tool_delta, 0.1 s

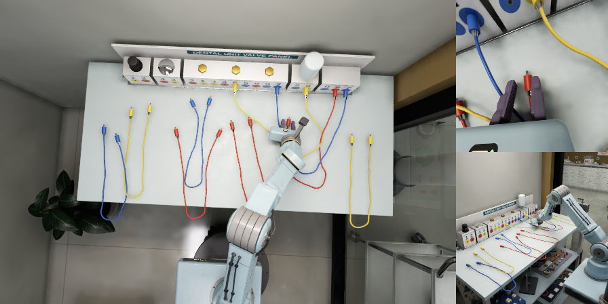R 230 1236 211, 14 64 75, 98 1 -19, 26. Base. Camera 1264, 0 100 9, 100 0 0

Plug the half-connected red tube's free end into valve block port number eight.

R495501505500500501500 B500500500
